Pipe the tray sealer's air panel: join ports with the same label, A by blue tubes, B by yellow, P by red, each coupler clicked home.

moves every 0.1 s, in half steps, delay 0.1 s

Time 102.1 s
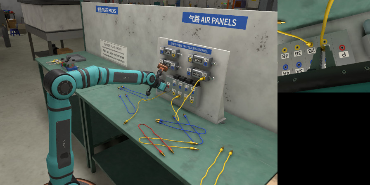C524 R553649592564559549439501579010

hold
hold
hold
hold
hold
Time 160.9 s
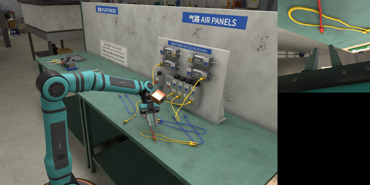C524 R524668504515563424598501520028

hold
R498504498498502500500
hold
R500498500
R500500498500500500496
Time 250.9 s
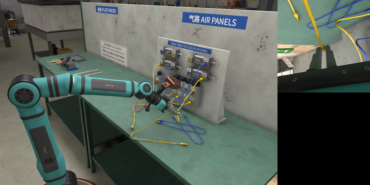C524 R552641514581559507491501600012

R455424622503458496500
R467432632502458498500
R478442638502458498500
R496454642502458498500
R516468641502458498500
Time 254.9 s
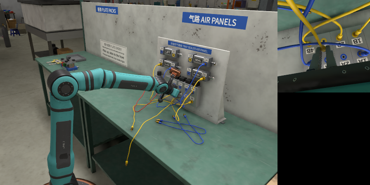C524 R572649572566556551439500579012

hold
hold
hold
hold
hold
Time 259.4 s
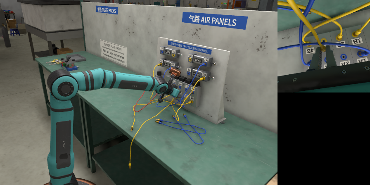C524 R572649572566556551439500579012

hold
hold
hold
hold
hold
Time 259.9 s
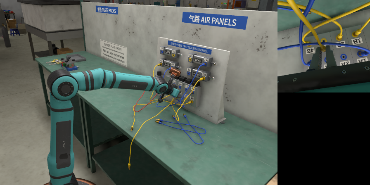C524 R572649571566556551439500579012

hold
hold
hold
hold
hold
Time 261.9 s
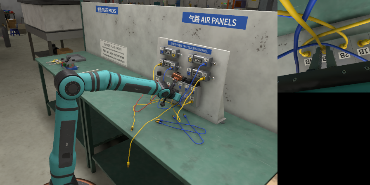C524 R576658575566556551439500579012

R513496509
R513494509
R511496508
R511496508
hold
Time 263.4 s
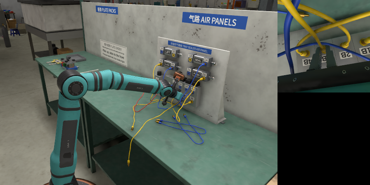C524 R579658577565557550438500579012

R511496508
R516498513
R521500518
R525500519
R525502521
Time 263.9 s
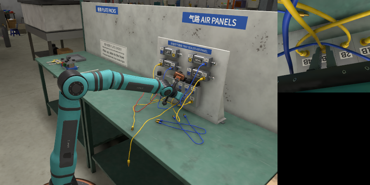C524 R579658577565558550438500579013

hold
R521502518
hold
hold
hold
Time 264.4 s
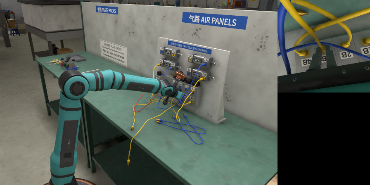C524 R580658578565557550438500579013

hold
R516502513
hold
hold
hold
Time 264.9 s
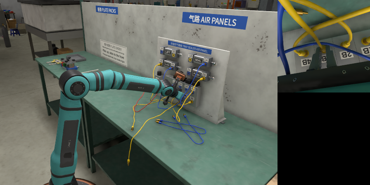C524 R581658578565557550438500579013

hold
R503498505
R496494499
R494494497
hold
R494494497
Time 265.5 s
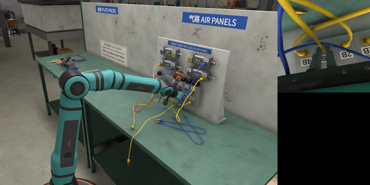C524 R581658578565556551439500579013

hold
hold
R494494497502500500515
hold
hold
hold
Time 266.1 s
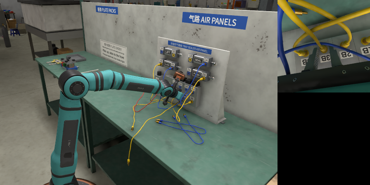C524 R580657578565556551439500579028

R491490492
R477478481
R454458465
R431438446
R415424435497506504500
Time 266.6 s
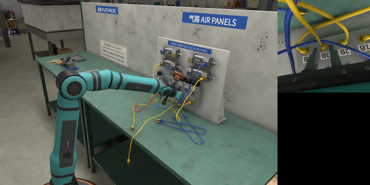C524 R576654575565556551439500579028

R408418428491514513500
R411416424486522522500
R413414422481528527500
R412414418483528525500
R404424415
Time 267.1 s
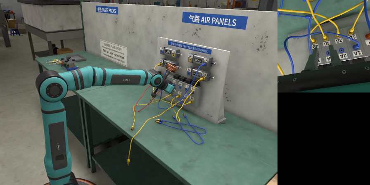C524 R557636559563568538449499586028

R400444414
R400474418
R412500428
R429516444
R451518460
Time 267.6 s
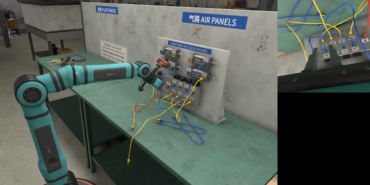C524 R540631545563570533453500588028

R470512478
hold
hold
hold
hold
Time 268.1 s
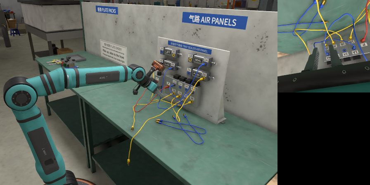C524 R535633541563571533453500588028

B497499500
B486494500
B471488500
B458483500
B452481500
B454482500
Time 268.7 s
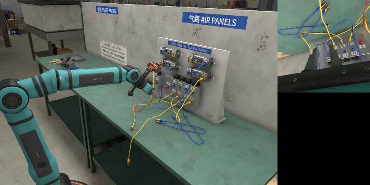C524 R524633532563571533453500588028

B463486500
B478491500
hold
hold
hold
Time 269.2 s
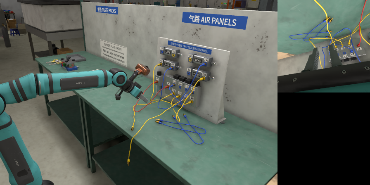C524 R513633523563571533453500588028

hold
hold
hold
hold
R493504497499492504500
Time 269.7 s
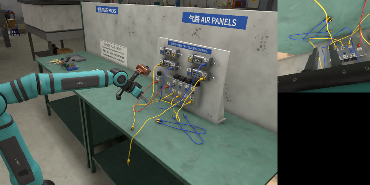C524 R513633524563571533453500588028

R485512493497482507500
R474524489493472513500
R466532485491462515500
R463538483489458516500
R461540482488456518500
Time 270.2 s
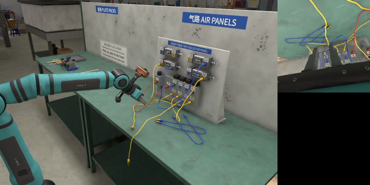C524 R508639521548578541435500576028

R459540480486454518500
R459540480484454517500
R459542478485454515500
R461542478483456515500
R461544478481456515500
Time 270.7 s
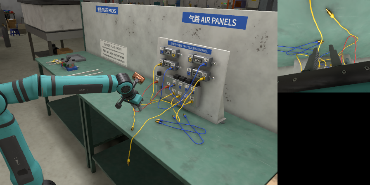C524 R500648517526586544415499553028

R463542479481454513500
R463542479481454513500
R464542477480454510500
R466544477480456510500
R466544475478456508500
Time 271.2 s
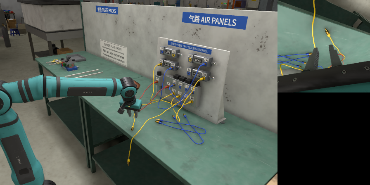C524 R494656514508593537404498527028

R468544476478456506500
R468544476479454504500
R470544478479454504500
R470546478477454502500
R472546476477456502500
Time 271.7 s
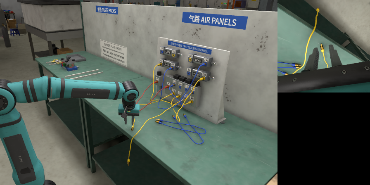C524 R487666509495598522400496493028

R474546477478456500500
R476546477478456498500
R476546477478454496500
R477544479479454494500
R477544479479454494500
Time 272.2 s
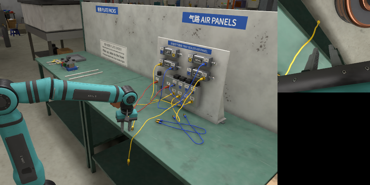C524 R483676504493600505407496463028

R479546480479456492500
R481546480479456492500
R483546481481456490500
R483546481482454488500
R483546481482454488500
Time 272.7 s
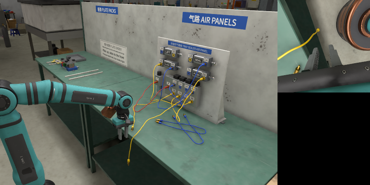C524 R480684501500600491421494439028

R485546483482456486500
R487546483485456485500
R487548483485456485500
R488548486487454483500
R490548486487454483500
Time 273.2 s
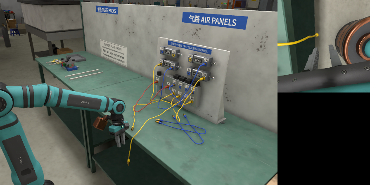C524 R477694497514597482443493418028

R490546488489454482500
R490546488489456482500
R492546490492456480500
R495548493492456480500
R497548493492454480500
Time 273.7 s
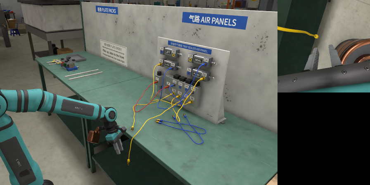C524 R476704495533593482470492405028

R499548494494454478500
R501548496496454479500
R502548498498456479500
R504540501497460481500
R504532503499468485500
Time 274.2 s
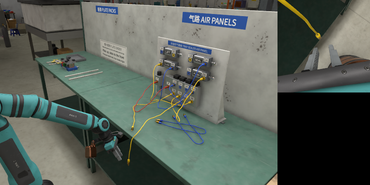C524 R477715495551586493502491400028

R502518502500478490500
hold
R500502500
hold
hold
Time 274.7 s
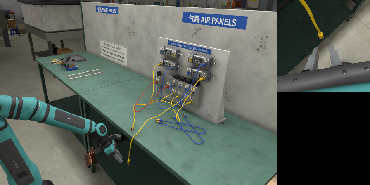C524 R477717495554584497509491401028

hold
R512504500
R526512501502502500500
R540520504504502501500
R548522505506502501500
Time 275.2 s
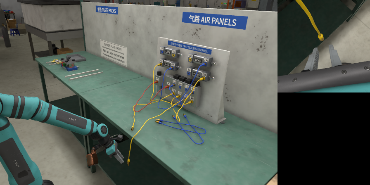C524 R481719495554584497508492401028

R544518502506500499500
R538512501506500499500
R526506501
R516502501
hold
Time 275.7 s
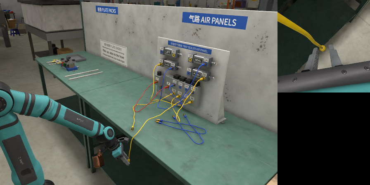C524 R488722496554584500508495400028

hold
hold
R500498500500500500472
hold
hold
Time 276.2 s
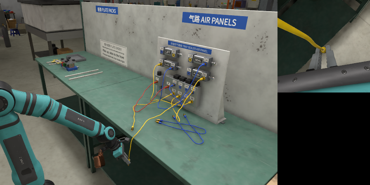C524 R489722496554584500508495400013

hold
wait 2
R498484500
R498466500
R498444500
R498426500500502500500
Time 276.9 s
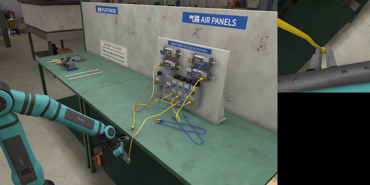C524 R489718496554584500508495400013

R498408498499508504500
R496396497500516508500
R494390499501528516500
R494388501502536521500
R493388505502542523500
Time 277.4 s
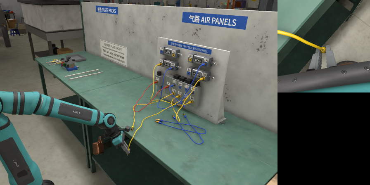C524 R488696496545589493493496400013

R493390507504544523500
R492390511506544523500
R493390517508544524500
R493392525508544524500
R494394533510544522500
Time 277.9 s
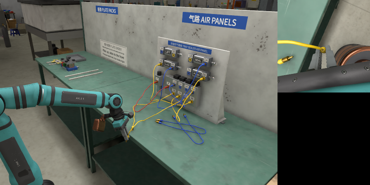C524 R487674499527595486464496407013

R493400546510544522500
R493406558512544521500
R495414570512544521500
R497422581515544519500
R502424584517544519500
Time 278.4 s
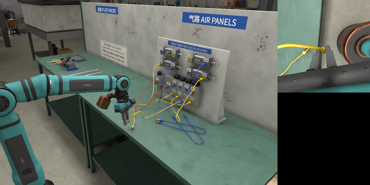C524 R486657512508599489438496422013

R506424585519544518500
R511422583519544516500
R513420582519544516500
R515418580522544514500
R518416577522544514500
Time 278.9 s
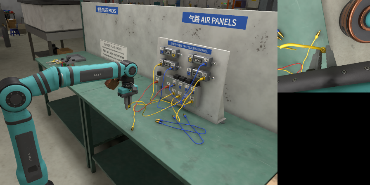C524 R488643527496600500419497441013

R520412575522544510500
R523412574522544510500
R525410572525544509500
R529412571525544507500
R533412571526544505500
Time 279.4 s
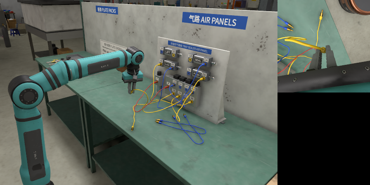C524 R493625542491598517405497468013

R537414572526544505500
R541414571526542503500
R546416570526542501500
R552418569527544499500
R556420570527544497500
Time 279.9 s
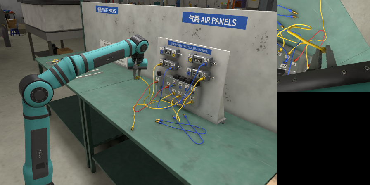C524 R502607559498593537400498501013

R560422568527544497500
R563422567525544495500
R567424566526544493500
R571426564526544491500
R576430563525544488500
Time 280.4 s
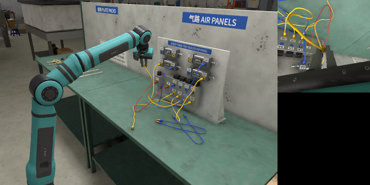C524 R516593572515585551405498530013

R580434562525544488500
R582440562523544486500
R585446565523544486500
R587454565521544484500
R591462566521544484500
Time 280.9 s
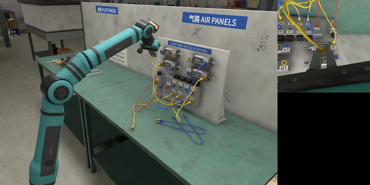C524 R531583585535576555417498555013

R594476565520544481500
R592486562518544479500
R579498554516538481500
R564502541511532484500
R538502524508520489500
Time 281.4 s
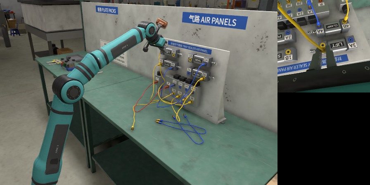C524 R548580597558564550435499576013

R519500510
hold
R501498496500502498500
hold
hold
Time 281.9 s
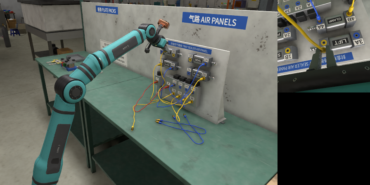C524 R551581598562562548439500579013

hold
R500512498500500498500
R502528498
R507538503503500496500
R511540506503500496500
R515534509503500496500
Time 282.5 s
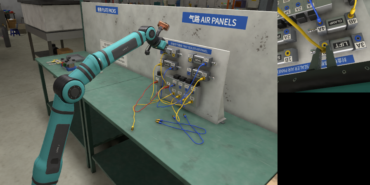C524 R551585599563560549439500579013

R515524509503500496500
R515514509
R513504509
R513500509
R513498509
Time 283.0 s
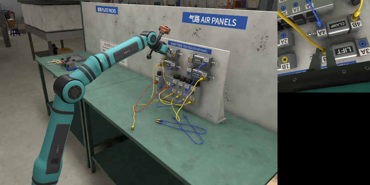C524 R555590601564559550439500579013

R513496507
R513496507
R511496506
R511496506
R507498505
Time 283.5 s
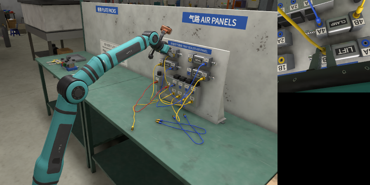C524 R557590603564559549439500579013

R507498503500500498500
hold
hold
R507500503
R511500508
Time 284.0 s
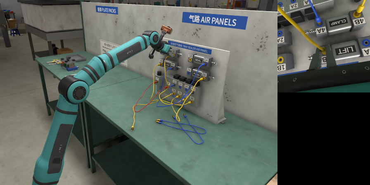C524 R558590604564559549439500579013

R516502511
R520502514
R522504514
R522504514
R522504514
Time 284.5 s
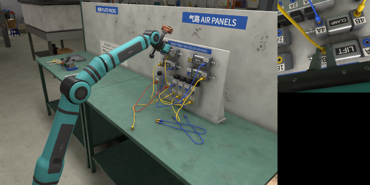C524 R558590604563560549439500579013

hold
hold
hold
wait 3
R506500503
R497498495
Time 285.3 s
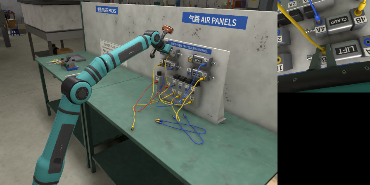C524 R559590605563560549439500579013

R495496495
hold
R495496495
hold
hold
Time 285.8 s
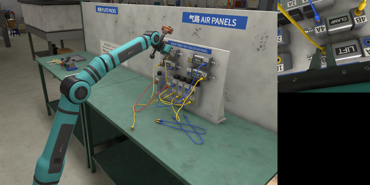C524 R559590605564558550439500579013

R495496495500500500515
hold
hold
hold
R492488490
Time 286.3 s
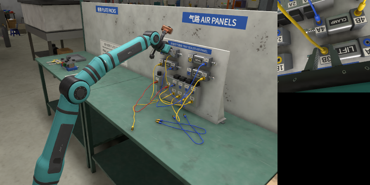C524 R559590605564558550439500579028

R477476479
R459456458
R444440430500500500503
R447434404
R461438383
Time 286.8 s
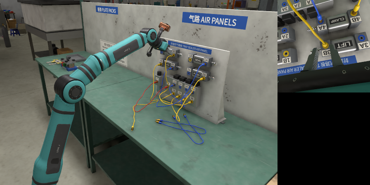C524 R552582596564558550439500579031

R484448369
R504460362
R521470357
R533478358
R543484360
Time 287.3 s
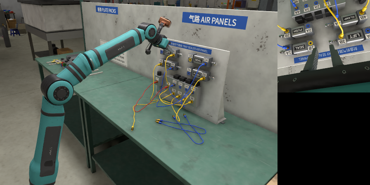C524 R553574569564558550439500579031

R549490361
R555494362498502502500
R557498360497506506500
R557506360492510509500
R557516362489514514500
